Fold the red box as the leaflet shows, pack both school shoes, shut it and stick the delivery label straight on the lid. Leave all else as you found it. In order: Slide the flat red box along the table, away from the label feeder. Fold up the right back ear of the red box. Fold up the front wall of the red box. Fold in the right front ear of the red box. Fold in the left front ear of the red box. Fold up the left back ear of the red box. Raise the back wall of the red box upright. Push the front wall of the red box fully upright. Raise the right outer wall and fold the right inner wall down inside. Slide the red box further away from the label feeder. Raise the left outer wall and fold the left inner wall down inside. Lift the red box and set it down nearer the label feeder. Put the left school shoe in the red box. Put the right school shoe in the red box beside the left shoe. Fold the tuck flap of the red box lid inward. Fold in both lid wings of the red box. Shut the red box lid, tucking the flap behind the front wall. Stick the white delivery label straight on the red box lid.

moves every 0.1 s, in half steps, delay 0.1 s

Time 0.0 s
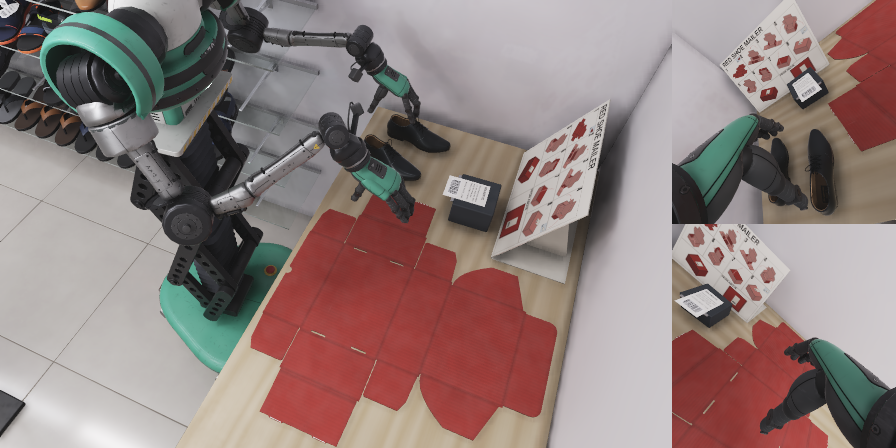C553 R527726435500600501595500470096t515488623i521606624m504606625r487607622l472604602e429712415 L541748532501600500405501530096t515512623i521394624m504394625r487393622l472396602e442714576

hold
B500497499
B500488496
B499476491
B498464487
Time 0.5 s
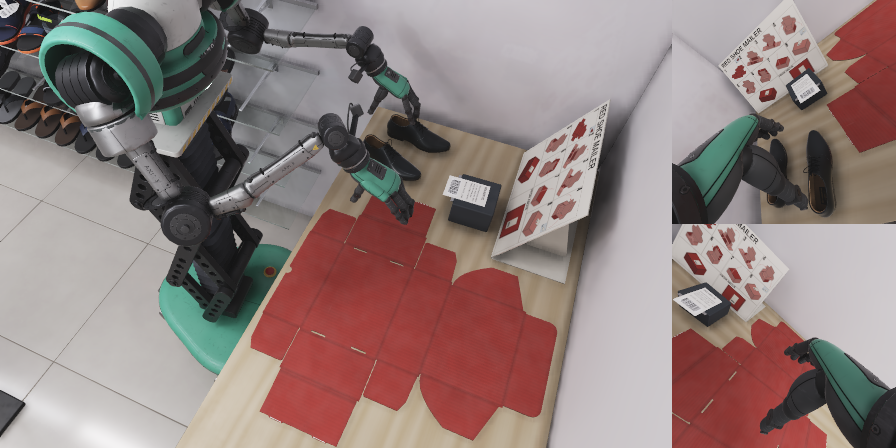C553 R526726433500600500595500470096t515488623i521606624m504606625r487607622l472604602e428712413 L541749530500600500405501530096t515512623i521394624m504394625r487393622l472396602e442714574

B497455484
B497448482
B497445481
B498446481
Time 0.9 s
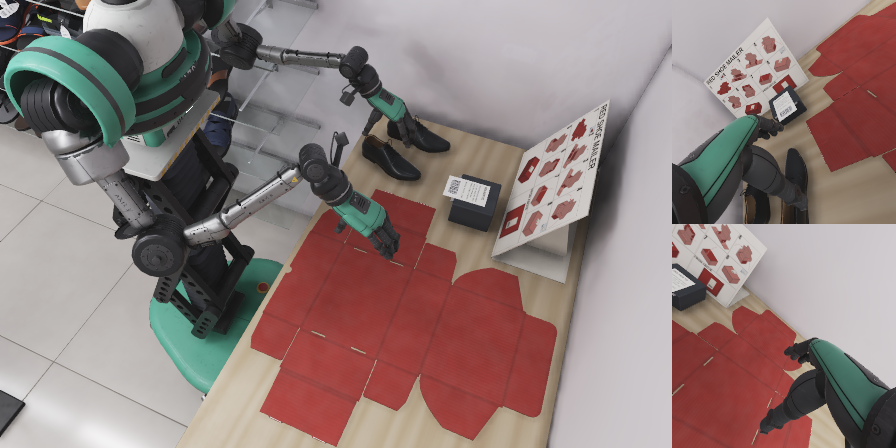C553 R516726409500600501594500465096t515488623i521606624m504606625r487607622l472604602e419712397 L535748505501600500406500535096t515512623i521394624m504394625r487393622l472396602e440714557

B498450482
B498456484
B498464487
B499474491
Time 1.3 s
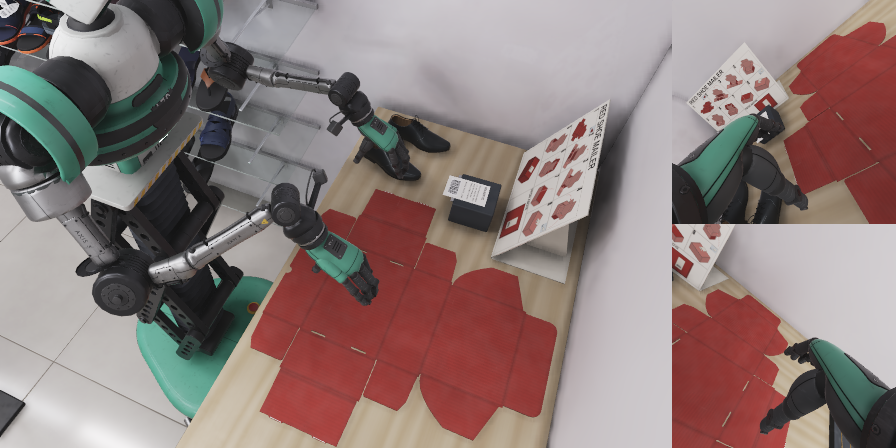C553 R505726385501600501592500461096t515488623i521606624m504606625r487607622l472604602e407712377 L529748480501600501408500539096t515512623i521394624m504394625r487393622l472396602e436714536

B499486495
hold
hold
hold
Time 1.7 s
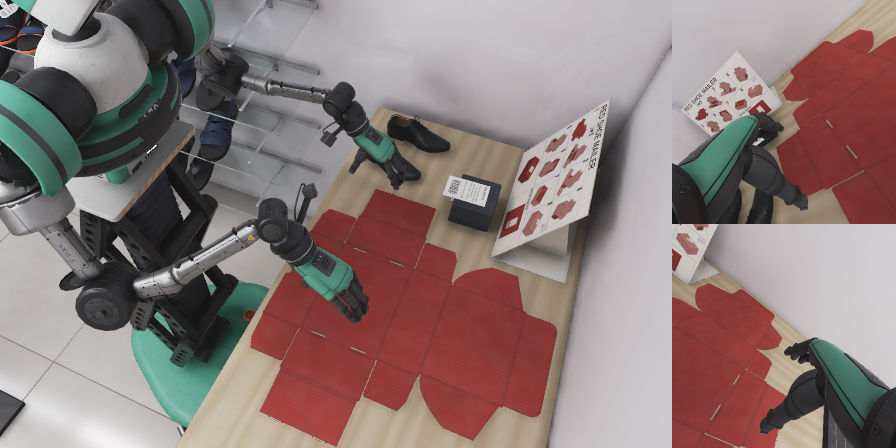C553 R501726379501600501591500460096t515488623i521606624m504606625r487607622l472604602e402712371 L527748474501600501409501540096t515512623i521394624m504394625r487393622l472396602e434714529

hold
hold
hold
Lt500502500i500497499m500499500
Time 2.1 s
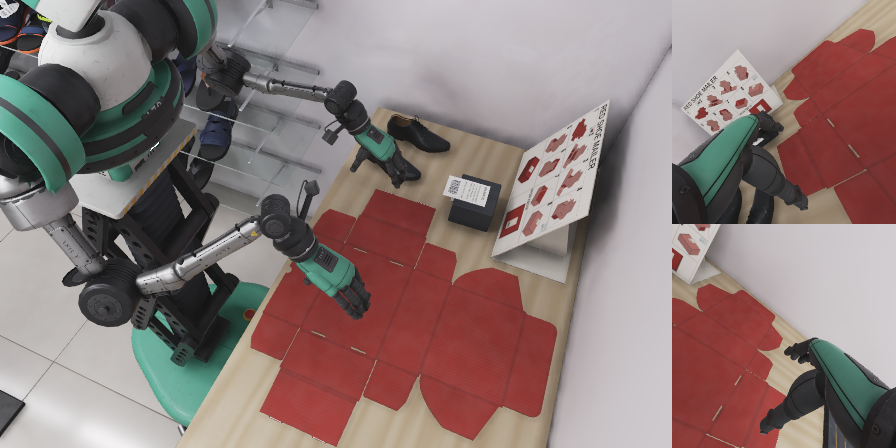C553 R502726380500600501591500460096t515488623i521606624m504606625r487607622l472604602e403712371 L527748475501600500409501540096t515512623i521394624m504394625r487393622l472396602e434714530

L501500502t500509496i500490495m500494497r500497499l500499499
Lt500516491i500483489m500487492r500492495l499494496
Lt503519487i500480485m500480486r500482488l498487490
Lt500515488m500486489r500481486l498484486
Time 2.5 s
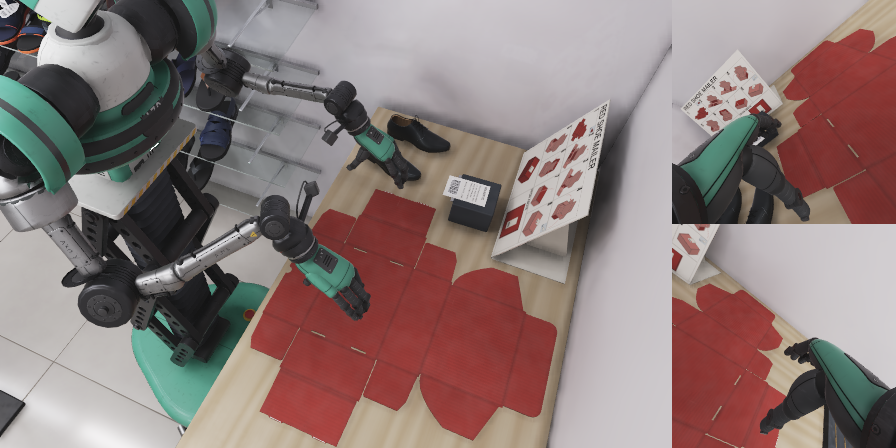C553 R502726380500600501591500460096t515488623i521606624m504606625r487607622l472604602e403712371 L527748475501600500409500540096t515524617i521382618m504385620r487388619l472393601e434714529

Lt500509492i500491492m500491493l498485486
Lt497504496m500494495r500493494
Lt499502498r500497497l499494493
Lr500498498l500497496
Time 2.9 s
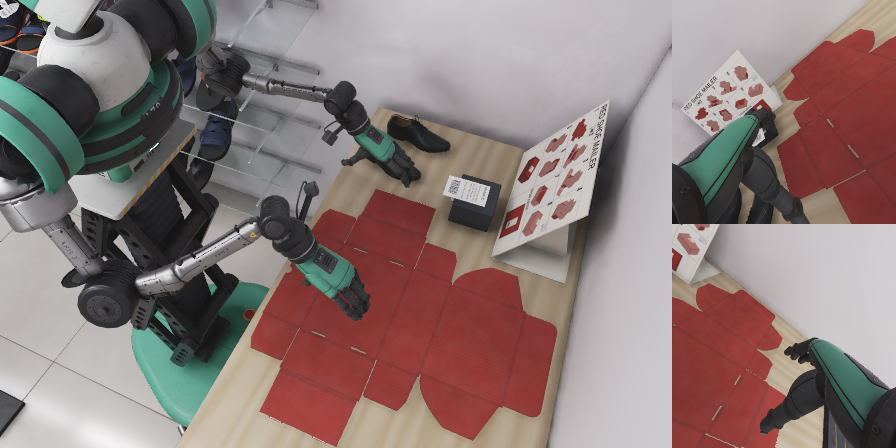C553 R502726380500600501591500460096t515488623i521606624m504606625r487607622l472604602e403712371 L527748475501600500409501540096t515536607i521370607m504371609r487370606l470378587e434714529

Rt500498500i500503499m500501500 Ll500498497
Rt500492496i500510495m500506497r500503499l500501499
Rt499485491i500518489m500514491r500509495l499506496
Rt501481487i500519487m500516489r500518488l498513490
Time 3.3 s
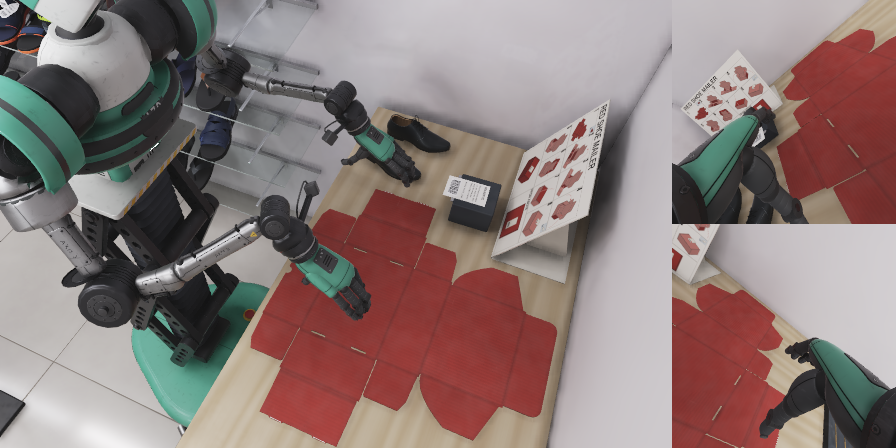C553 R502726380500600501591500460096t515483621i521611622m504610624r487608621l472604602e403712371 L527748475501600500409501540096t515536606i521370607m504369608r487369604l470377586e434714529

Rt501484487i500517486m500516487r500519486l498516486
Rt502490491m500511491l498515485
Rt499496496r500508493
Rm500503498r500503497l499506493
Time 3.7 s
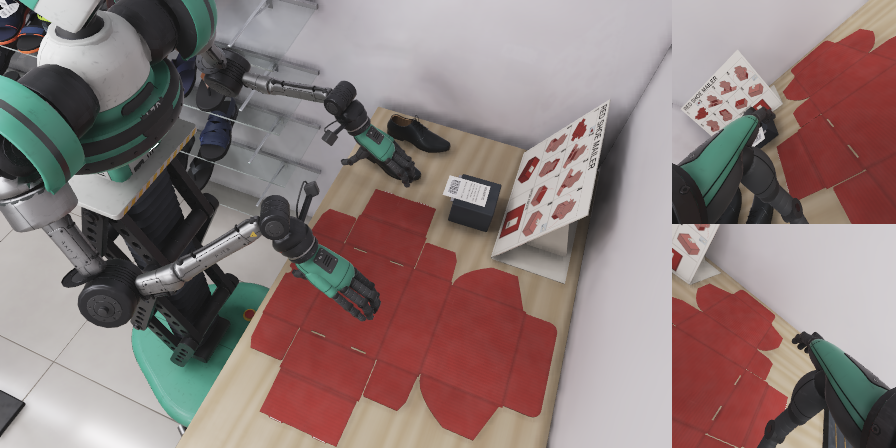C553 R502726380500600501591500460096t516464607i521629608m504628610r487628607l470621589e403712371 L527748475501600500409501540096t515536606i521370607m504369608r487369604l470377586e434714529

R500498500t499501501i500498502m500499501r500498501l501499501 Lt500499501i500502502m500502501r500501501l500501502
R525492487497496492500t500506506i500492507m500493506r500492507l502492508 L523482492496502493500t500494506i500508507m500507506r500507506l502507507
R561484469496492480500t500512510i500487511m500488510r500488510l502489511 L556458484491504486500t500488509i500513510m500512510r500512510l502511511
R594476452492488471500t500511509i500486510m500488509r500488509l501488510 L586438474489506478500t500488508i500514510m500512509r500512509l501510509
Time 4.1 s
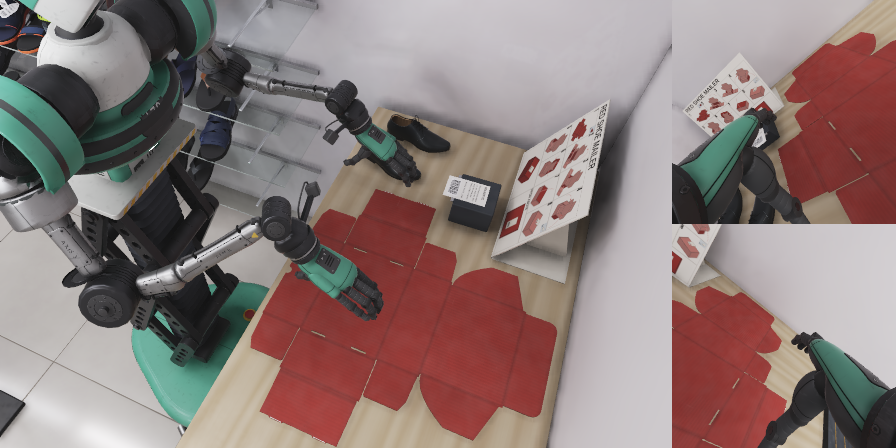C553 R505725379504600500592496461096t515467610i521625612m504625613r487625609l472616593e403712371 L530746474504600498409504541096t515533610i521375612m504374612r487373608l471382591e435714529

R609474443492486465500t500509505i500485509m500488508r500487508l500490507 L603428468485508473500t500491506i500514509m500512509r500512509l500510508
R620472437491484461500t500505503i500491505m500488508r500488507l500495504 L609422466484510470500t500495503i500512507m500512507r500512508l500505503
R622470436491484459500t500504502i500494504m500495503r500496503l500497502 L611420465484510470500t500497502i500506504m500510506r500510506l500504503
R619470439491484459500t500504503i500496503m500494503r500496502 L609420466484508470500t500497502i500504502m500506503l500503502
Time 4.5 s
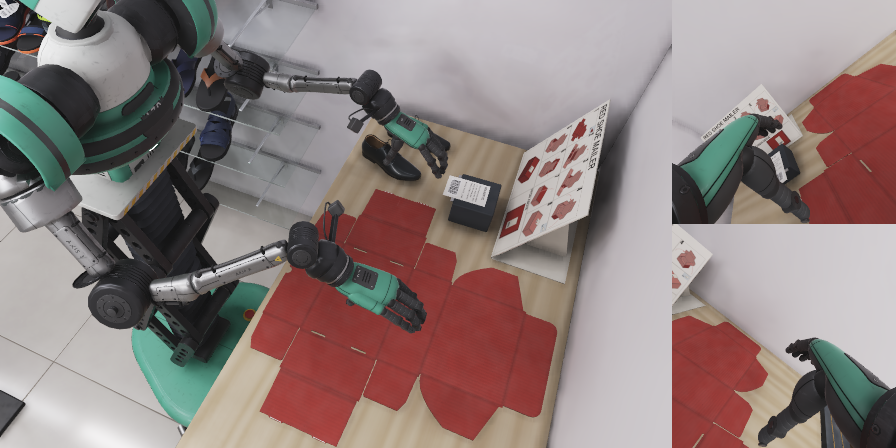C553 R528720367527596495592473471096t515479618i521610622m504610624r487610620l472606601e410707368 L551732467521597488414524545096t515521618i521391623m504389623r487389620l472393600e447712525

R613472441491484461500t500507504m500497501r500498501e551452483 L605424467482508472500t500495503
R603476447491486465500t500504501i500496501e551440475 L592434472485508473500t500492504
R587478452492488471500t500500499i500499500r500501500l500501500e550440479 L578444476488506477500t500496501i500504502m500503501
R556484467496492480500t500503501r500499501l500500501e535458492 L551462483491504484500t500503498i500501500m500501500l500499499
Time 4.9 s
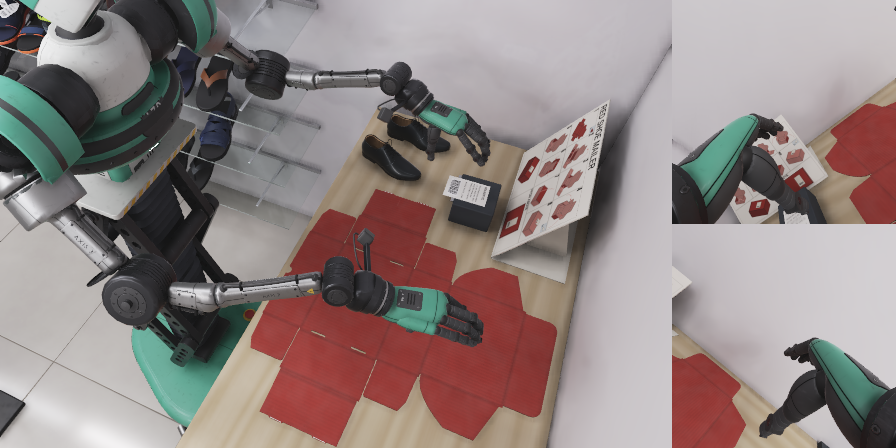C553 R551714356550586494585450483096t515485622i521603625m504607625r487608621l472605602e420697364 L572717461537590476423544546096t515515622i521394624m504393625r487393621l472395602e461707518

R524492484t500504502e517484501 L523482492t500498501l500500501
Re503498501 Lt500492503i500502501m500501500
Rt500502501 Lt500499501i500499500m500499500
Lt500499500m500500501
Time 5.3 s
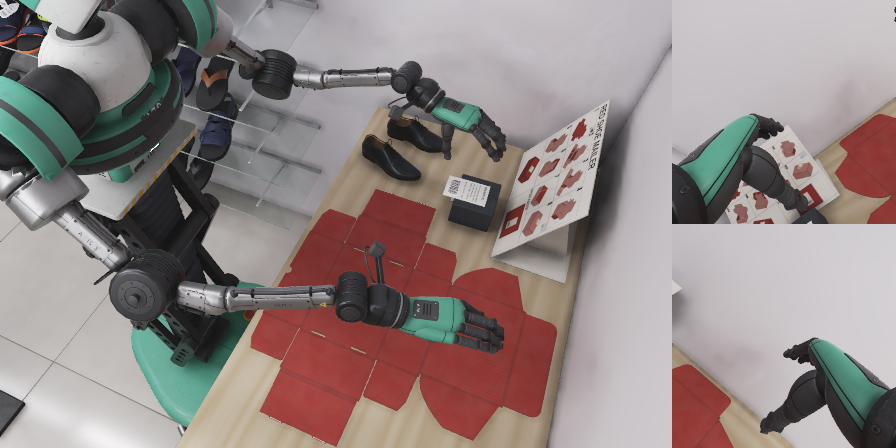C553 R556713353555583494582444486096t515488623i521601626m504607625r488607622l472604602e425692363 L577713459540587473426549546096t515511623i521396625m504395625r487393621l472396602e465705516

Lt500502500m500499500
hold
R503500501
L500502500
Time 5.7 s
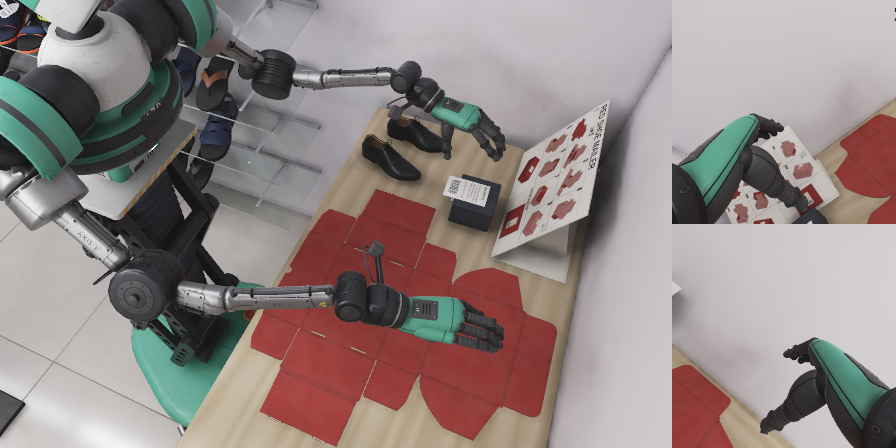C553 R556713353555583494582444486096t515488623i521601626m504607625r488607622l472604602e425692363 L577713459541587473426549546096t515513623i521395624m504394625r487393621l472397603e465705516

R501500502499500498500
L500500500
hold
hold
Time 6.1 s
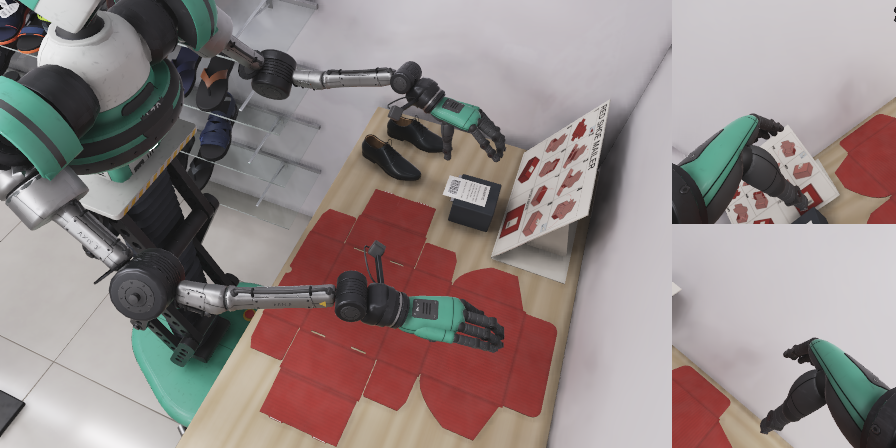C553 R557713353556582494581444486096t515488623i521601626m504607625r488607622l472604602e425692364 L577714459541587473426549546096t515512623i521395624m504394625r487393621l472397603e465705516

L500500500
R500506500e501506502 L500506500e500506500
R500518500e501520504 L498518501e501516504
R498532501e502536506 L498532501e503528508
R500542500e500548506 L500542500e503538508
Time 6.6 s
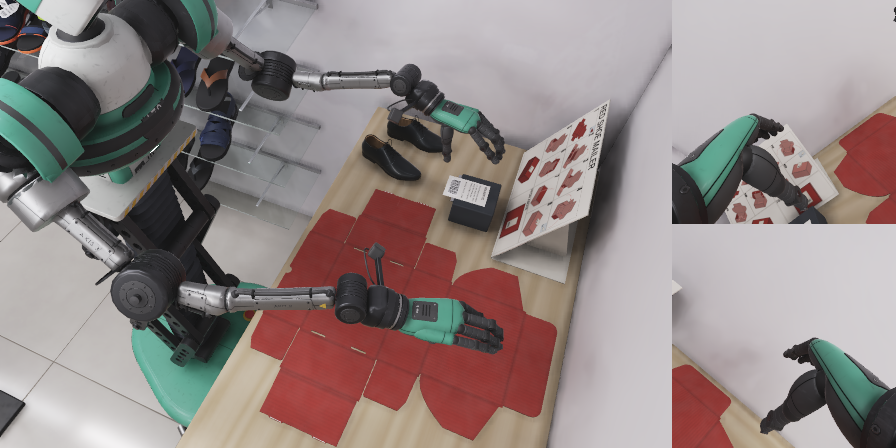C553 R557715353556583494581444486096t515488623i521601626m504607625r488607622l472604602e425693364 L576716459541587473426549546096t515512623i521395624m504394625r487393621l472397603e465706516

R500550500e502552506 L502550499e503544508
R500554500e502554506 L500554500e502546506
R500548500e501552502 L500548500e502544506
R500540500e503550501 L500542500e504544505
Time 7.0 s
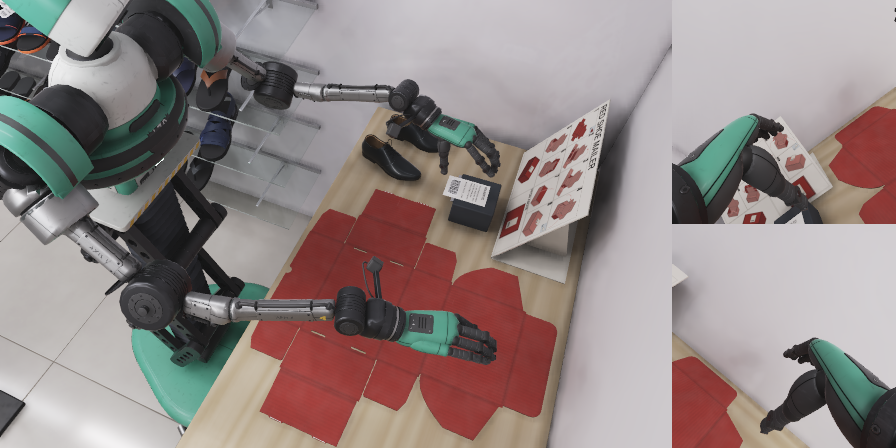C553 R556726353556583494581444486096t515488623i521601626m504607625r488607622l472604602e425703365 L577727459540587473426549546096t515512623i521395624m504394625r487393621l472397603e465715517

R500542500e502550499 L500542500e504544505
R500544500501500502500e503552501 L498544501e504546505
R500546500e502554499 L500544500e504546505
R500546500e500556500 L500546500501500502500e504548505
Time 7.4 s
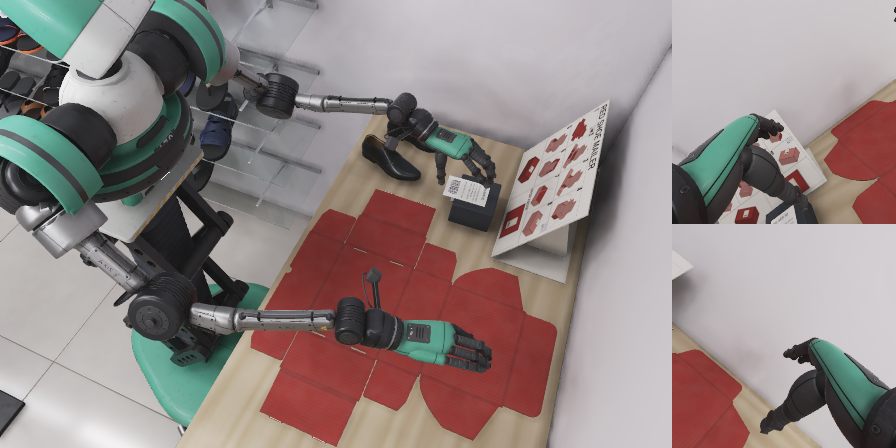C553 R557735353555583494582444486096t515488623i521601626m504607625r488607622l472604602e425714365 L577736459541587473426549546096t515512623i521395624m504394625r487393621l472397603e465724518

R500546500e499556498 L500546500e503548503
R500546500e500556500 L500544500e502548506
R500544500e500556500 L500544500e502546506
R500542500e500556500 L500542500e502546506
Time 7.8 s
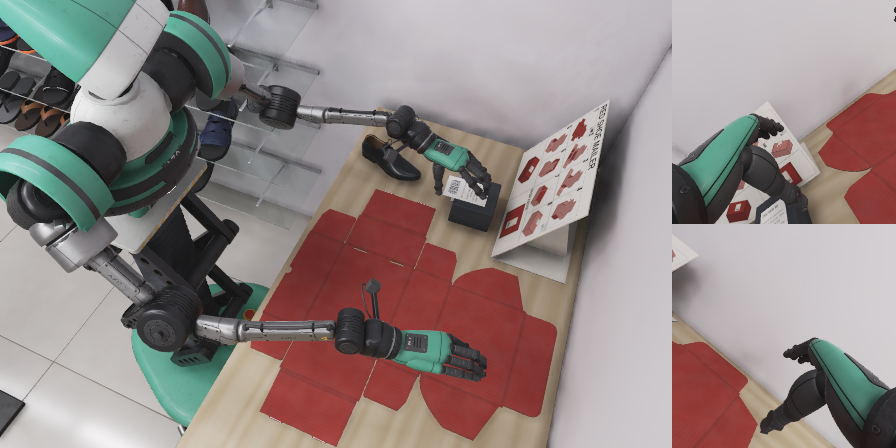C553 R557745353555583494582445485096t515488623i521601626m504607625r488607622l472604602e426725365 L577746459540588473425548546096t515512623i521395624m504394625r487393621l472397603e466733519

R500540500e501554497 L500542500e502546506
R500542500e501556497 L501542502e503546508
R500544500e501558497 L500542500e503548508
R500546500e500560500 L498544501e503548508
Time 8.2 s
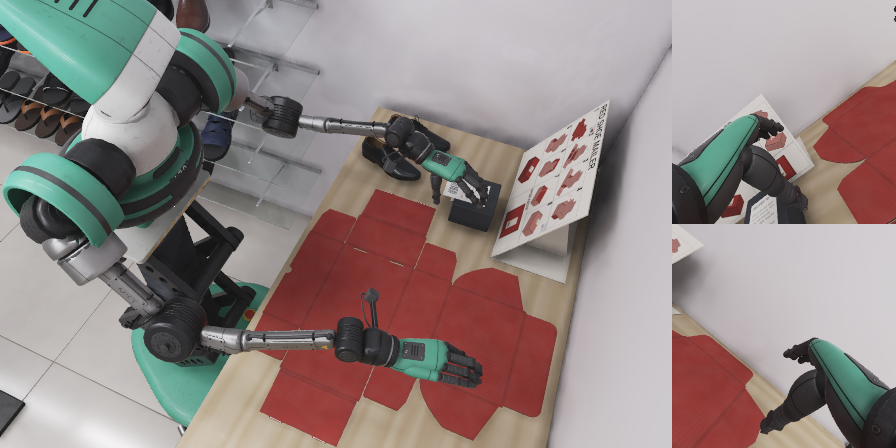C553 R557754353555583494582445485096t515488623i521601626m504607625r488607622l472604602e426736365 L577755459540588473425548546096t515512623i521395624m504394625r487393621l472397603e467743520

R500540500e500558500 L498540501e503546509
R499530503e501556497 L500532500e506544511
R499518503499500498500e503546497 L500520500499500498500e507534508
Re502526499 L500508500e504518507
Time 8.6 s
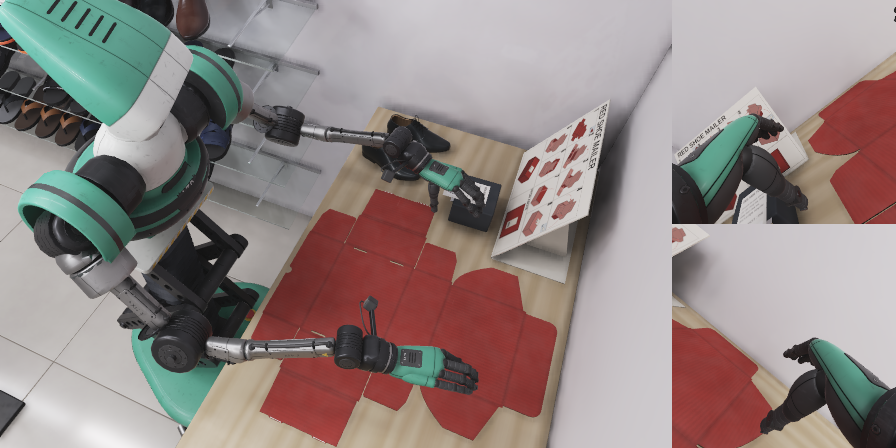C553 R556761353555583494582444485096t515488623i521601626m504607625r488607622l472604602e426748365 L577762459540588473425548546096t515512623i521395624m504394625r487393621l472397603e468752522

R499496498 Le502502506
hold
L498502501
hold
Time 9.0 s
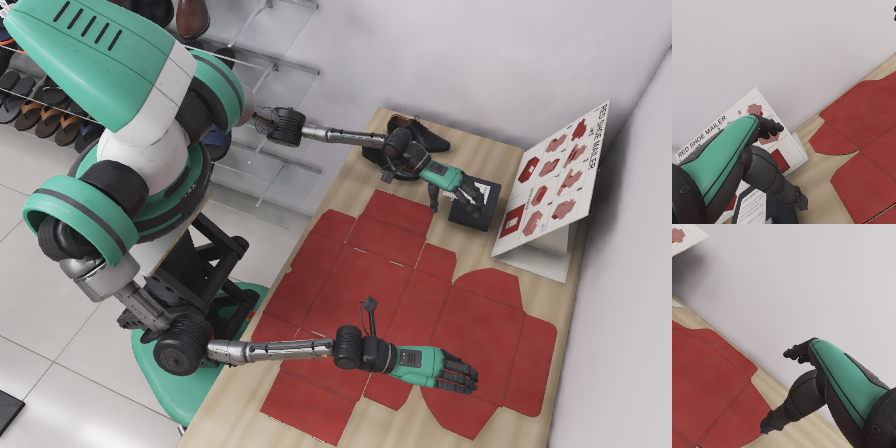C553 R556761353556583494581444486096t515488623i521601626m504606625r488607622l472604602e426751364 L577762459541587473426549546096t515512623i521395624m504394625r487393621l472397603e468754523

hold
Le497506491
Le492520469
Le487532447
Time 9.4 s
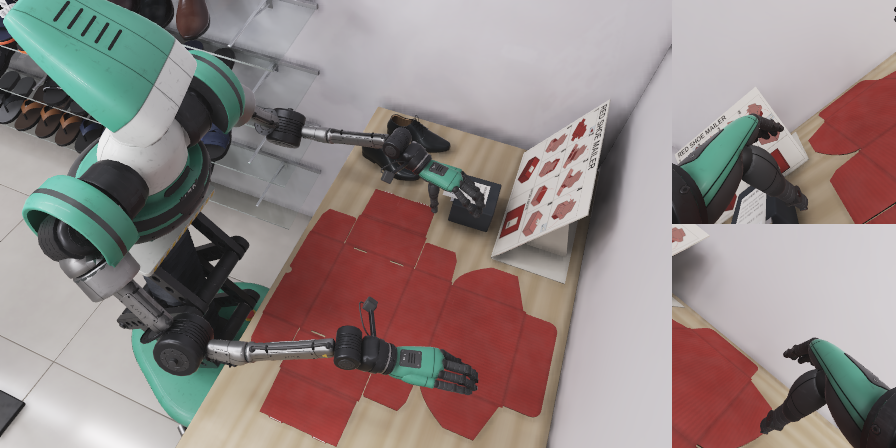C553 R556761353556583494581444486096t515488623i521601626m504606625r488607622l472604602e426751364 L577762459541587473426549546096t515512623i521395624m504394625r487393621l472397603e468754523

Le485536435
Le486532431
L500500500e487526429
Le489520428
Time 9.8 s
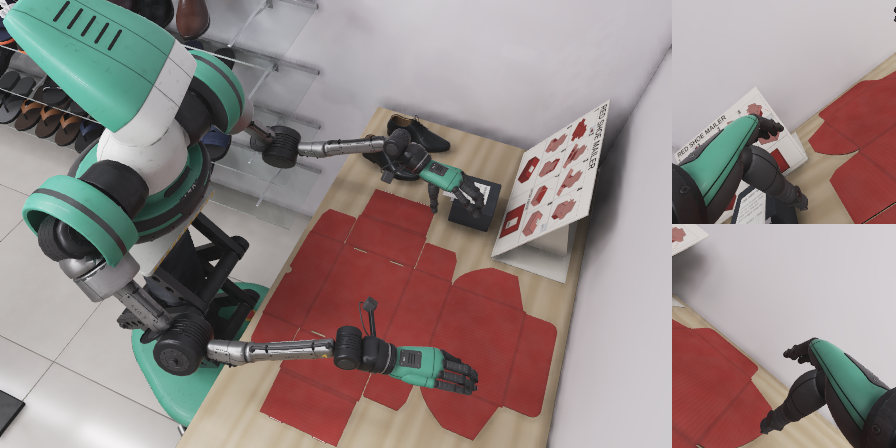C553 R556762353556583494581444485096t515488623i521601626m504606625r488607622l472604602e426751364 L577762459540587473426549546096t515512623i521395624m504394625r487393621l472397603e465761511

hold
Le496504476
hold
hold
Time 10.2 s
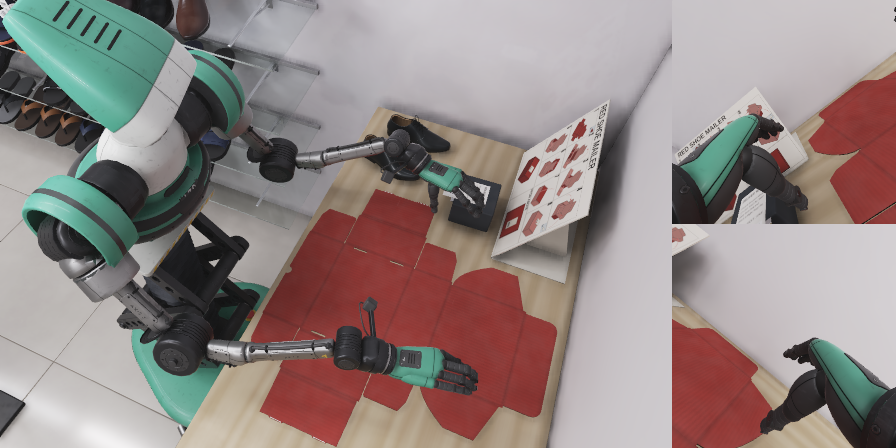C553 R556761353556583494581444485096t515488623i521601626m504606625r488607622l472604602e426751365 L577762459541587473426549546096t515512623i521395624m504394625r487393621l472397603e464763502

hold
hold
R508540497495500491500e492506496 L505540496497500491500
R513576494492500482500e491512505 L512576492492500482500
R509592495493500485500 L510592492492498484500
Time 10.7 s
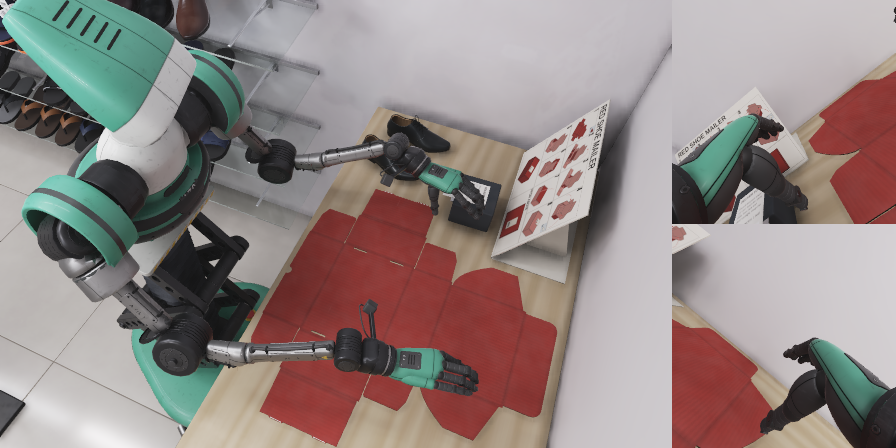C553 R557766352559580492579441487096t515488623i521601626m504606625r488607622l472604602e426751364 L577767458544585472428552545096t515512623i521395624m504394625r487393621l472397603e463764501

R506572498497500491500 L508572497
R500558500 L500558500
R498544501 L499544503
R498524501 L498524501
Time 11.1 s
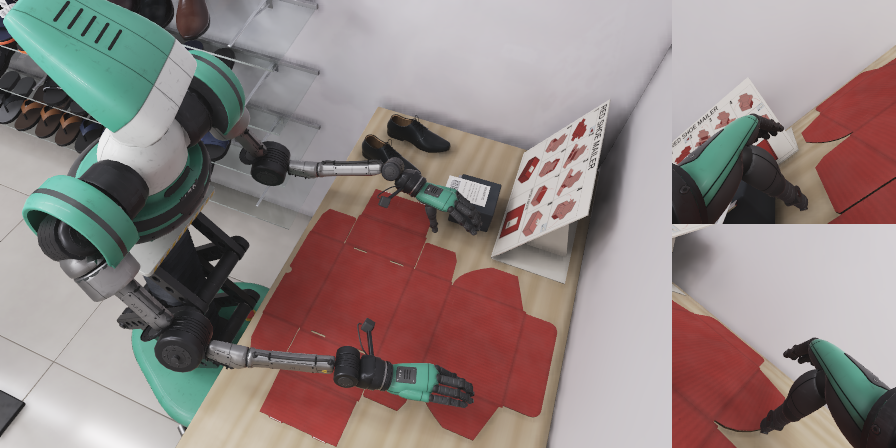C553 R559780352564576490575435488096t515488623i521601626m504606625r488607622l472604602e426754367 L579781458549582470430557543096t515512623i521395624m504394625r487393621l472397603e458766501

hold
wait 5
L498498501
R498498501
hold
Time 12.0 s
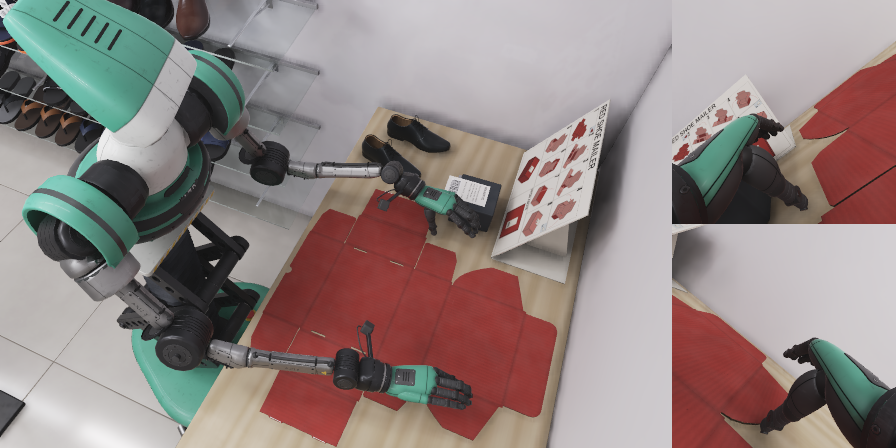C553 R559782352564577490576436488096t515488623i521601626m504606625r488607622l472604602e426754368 L579783458549582470430557543096t515512623i521395624m504394625r487393621l472397603e458767502

hold
R500500500
hold
R500504500 L501504502
R500510500 L501510502
R500512500 L500512500
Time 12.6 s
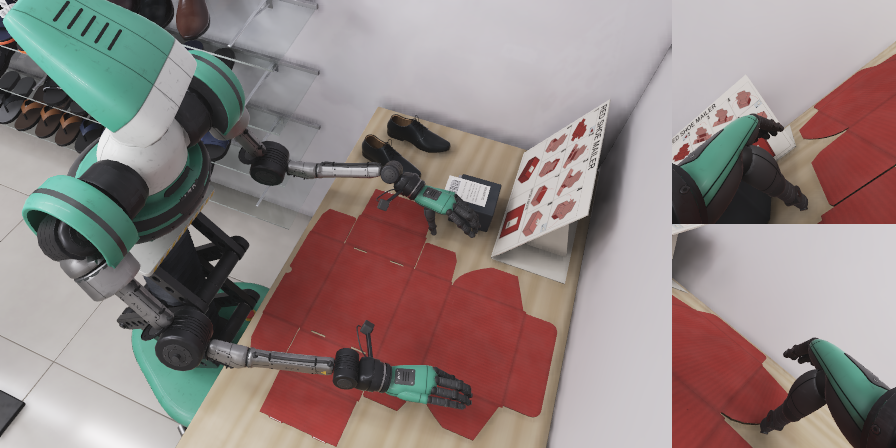C553 R559782352564576490576436488096t515488623i521601626m504606625r488607622l472604602e426754368 L579783458549582470430557543096t515512623i521395624m504394625r487393621l472397603e458767502

R501512502 L499512498
R500510500 L500512500
R500500500 L500498500
Rt502499500
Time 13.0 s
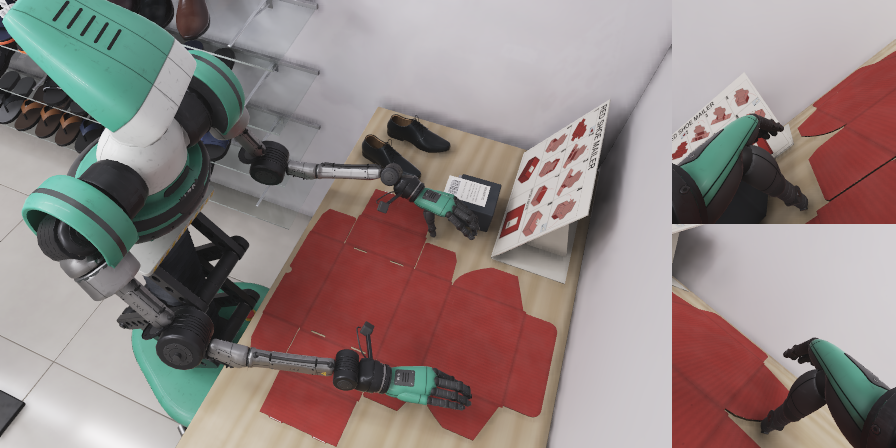C553 R559784352564576490576436488096t514489623i521601626m504606625r488607622l472604602e426754368 L578785458549582470430557543096t515512623i521395624m504394625r487393621l472397603e458767502

hold
Rt501499500
hold
hold
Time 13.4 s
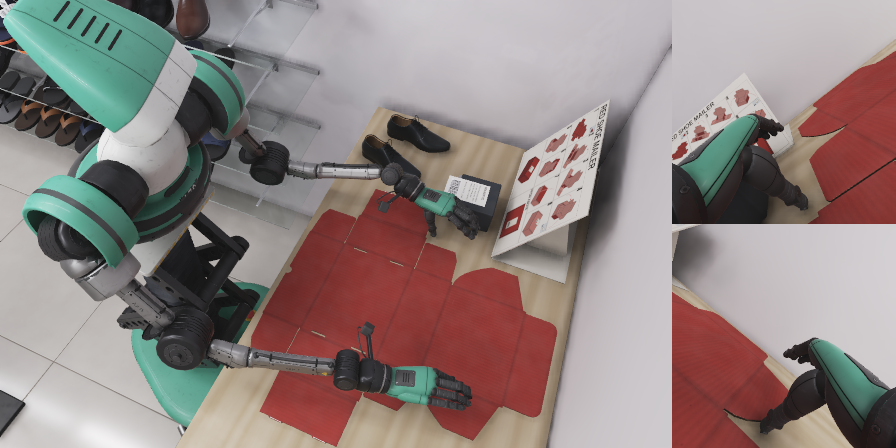C553 R559784352563577490576436488096t515488623i521601626m504606625r488607622l472604602e426754368 L579785458549582470430557543096t515512623i521395624m504394625r487393621l472397603e458767502

R499502503 L501502502
R499504503 L501504502
hold
R500504500
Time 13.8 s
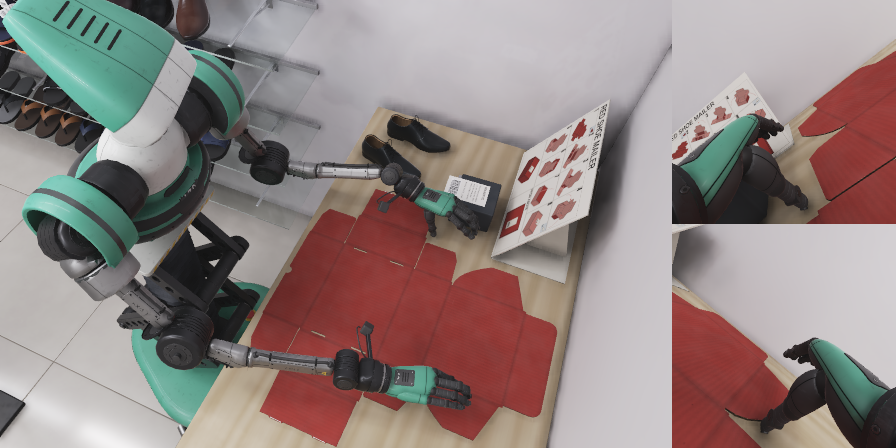C553 R559784352564577490576436488096t514489623i521601626m504606625r488607622l472604602e426754369 L579785458549582470430557543096t515512623i521395624m504394625r487393621l472397603e458766502

hold
Rt501498499
Rt502498499
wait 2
L499500498
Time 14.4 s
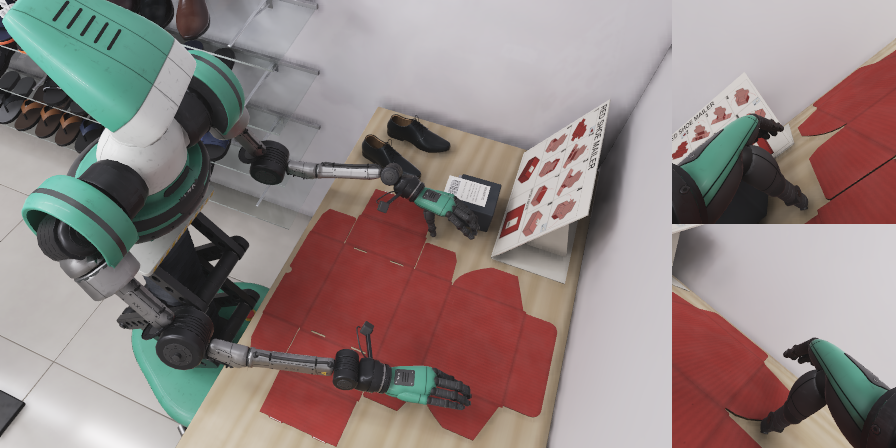C553 R558784352563577490576436488096t514488623i521601626m504606625r488607622l472604602e426754368 L579785458549582470430557543096t515512623i521395624m504394625r487393621l472397603e458767502

Rt502498499
hold
Rt503498499
Rt502499499
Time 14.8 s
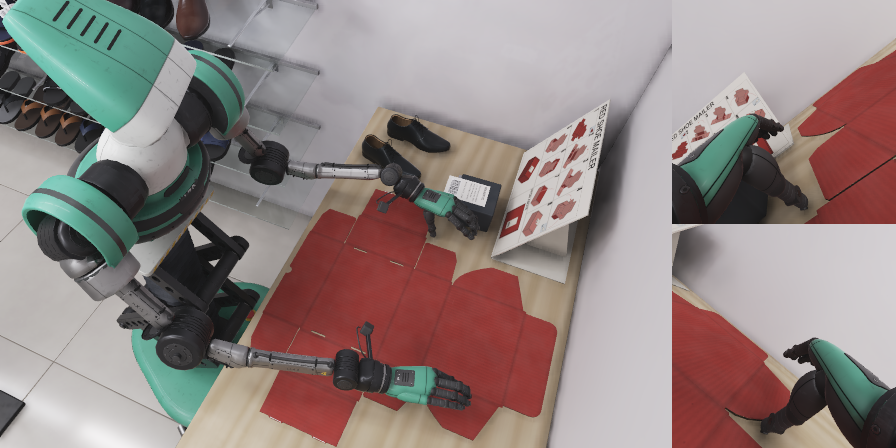C553 R559784352563577490576436488096t515488622i521601626m504606625r488607622l472604602e426754368 L579785458549582470430557543096t515512623i521395624m504394625r487393621l472397603e458767502

Rt501500500
Rt499501500 L500502500
Rt503501500 L500508500
Rt499502500 L500512500
R500500500500500500500t503502501 L500500500
Rt500502501
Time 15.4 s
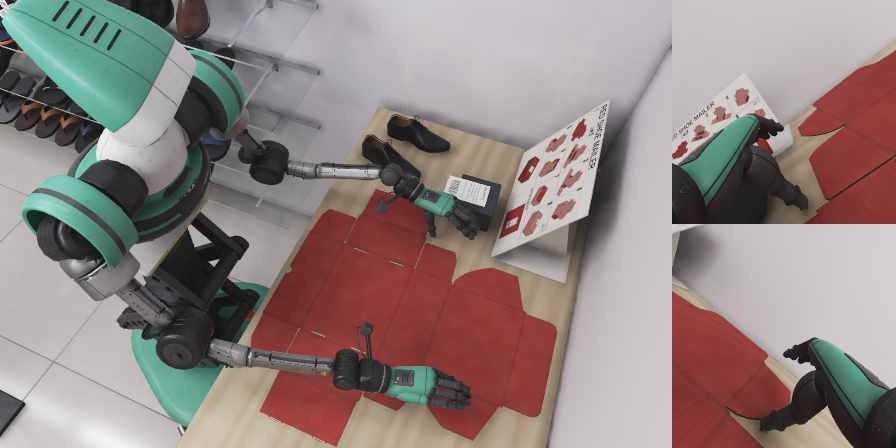C553 R558784352563577490576436488096t516490622i521601626m504606625r488607622l472604602e426754369 L579785458549582470430557543096t515512623i521395624m504394625r487393621l472397603e458767502

Rt500498501
Rt498497500
Rt497497499
Rt500496499
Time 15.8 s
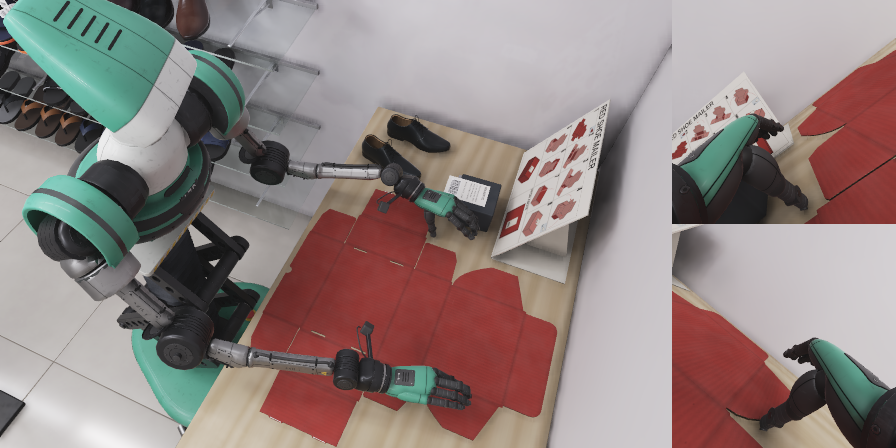C553 R559784352563577490576436488096t516490624i521601626m504606625r488607622l472604602e426754369 L579785458549582470430557543096t515512623i521395624m504394625r487393621l472397603e458767502

Rt502496499
Rt501496499 L500502500t501500500
R500504500t500496498 L500504500
hold
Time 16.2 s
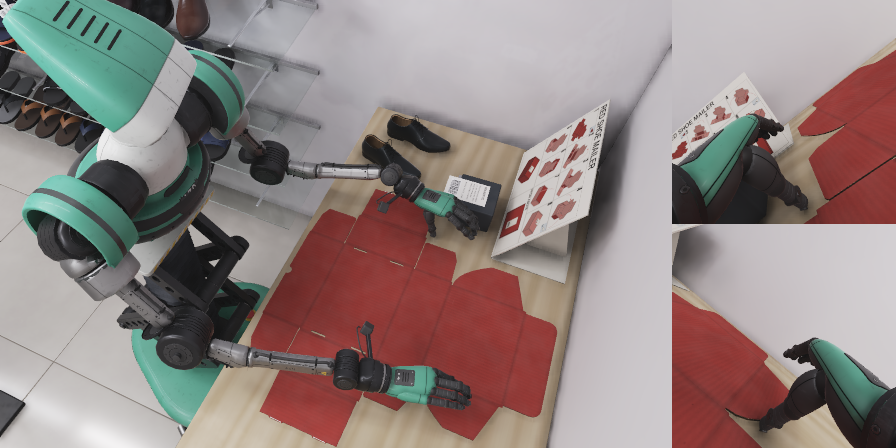C553 R559784352563577490576436488096t516489623i521601626m504606625r488607622l472604602e426754368 L579785458549582470430557543096t515512623i521395624m504394625r487393621l472397603e458767502

Rt500496498
Rt499496498
hold
Rt500497499 Lt500501500
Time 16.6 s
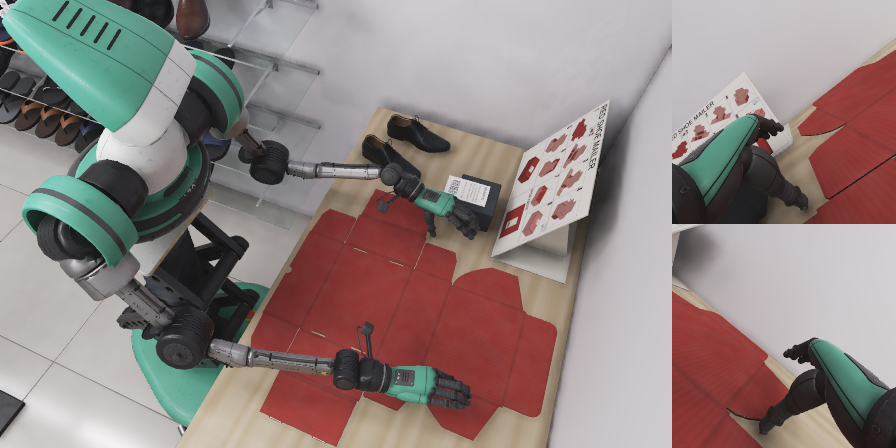C553 R559784352563577490576436488096t516488623i521601626m504606625r488607622l472604602e426754369 L578785458549582470430557543096t515512623i521395624m504394625r487393621l472397603e458766502

Rt499497499 B496500500
B485500500
Rt499498499 B469500500
Rt500495498 Lt501505498 B454500500
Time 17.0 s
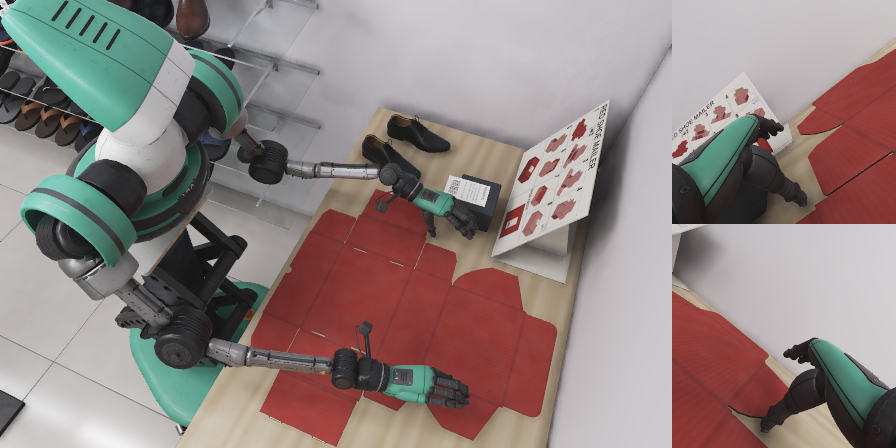C553 R557784353563577490576436488096t514491624i521601626m504606625r488607622l472604602e424754369 L577786459548582471430557543096t515507625i521395624m504394625r487393621l472397603e456766503

Rt501493497 Lt501508497 B443500500
Rt502492497 Lt501509497 B438500500
Rt502493497 B437500500
Rt502494497 Lt500505499 B442500500
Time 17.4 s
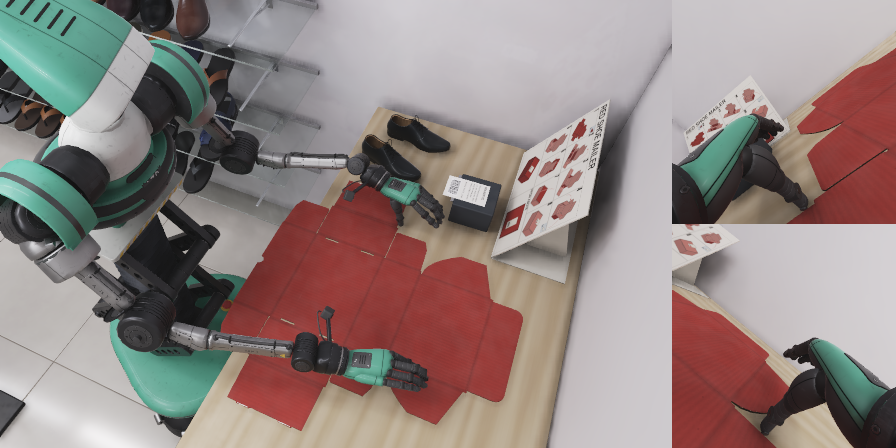C553 R534784363563577490576436488096t515487622i521601626m504606625r488607622l472604602e405754378 L554785469549582470430557543096t515513623i521395624m504394625r487393621l472397603e437767512

R502504499t501496498 B451500500
Rt501498499 Lt500503499 B465500500
Rt500501501 B480500500
Rt500502502 Lt500501500
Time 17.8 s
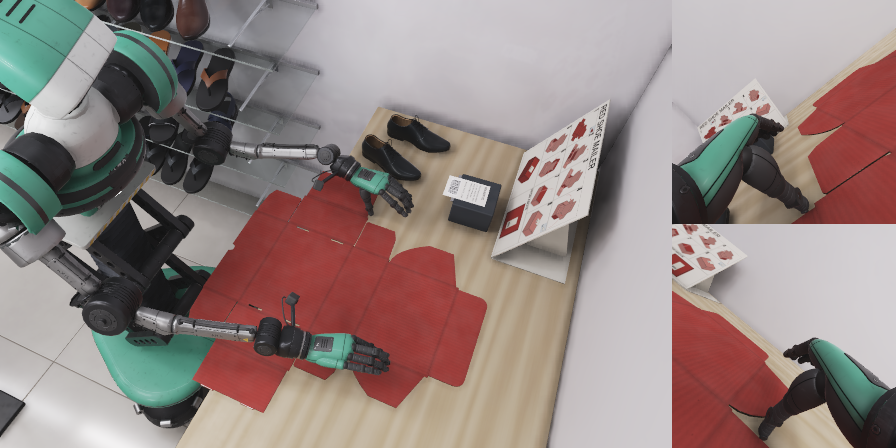C553 R517784370564576490576436488096t516483620i521601626m504606625r488607622l472604602e386754386 L537785476549582470430557543096t515515622i521395624m504394625r487393621l472397603e418767520

Rt499501501 Lt500499500
Rt499503501
Rt499504501 Lt500497501
Lt500496502
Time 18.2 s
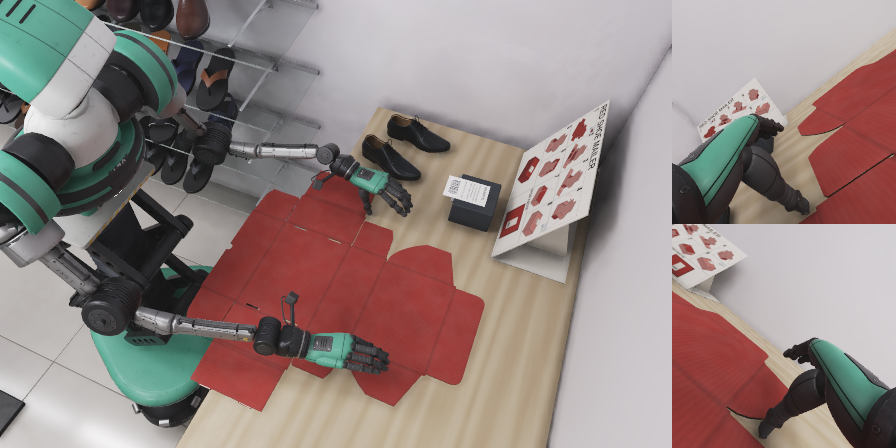C553 R517784370563577490576436488096t516485621i521602626m504606625r488607622l472604602e385754387 L537785476548583471430556543096t515516622i521395624m504394625r487393621l472397603e417766520

Rt499504501 Lt500496501
hold
Rt499501500 Lt500497501
Rt499498499
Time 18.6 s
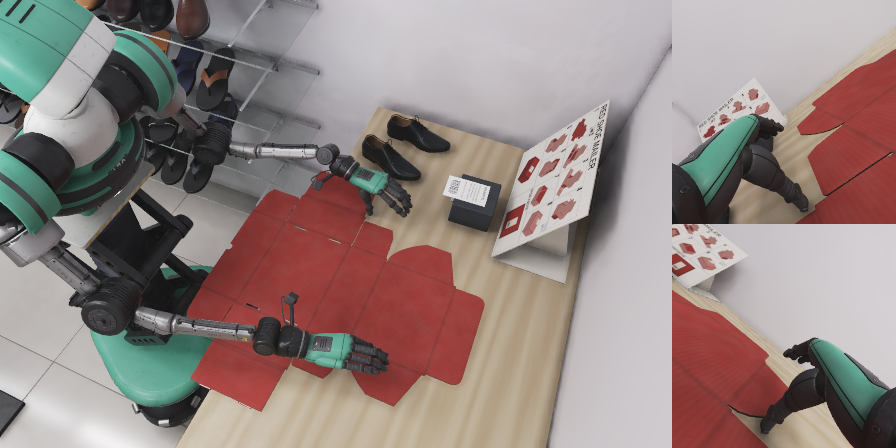C553 R517784370563577490576436488096t515489622i521602625m504606625r488607622l472604602e385754387 L537786476548582470430557543096t515513622i521395624m504394625r487393621l472397603e416767520

Rt499495498
R502494499500500500500t499503500i501500500m500497500r500497500l500501500 L502494499500500500500
R509466497t500507502i500494500m500492500r500492500l500497502 L504464492
R515434493i500491500m500488500r500489500l500493504 L503430484500502500500
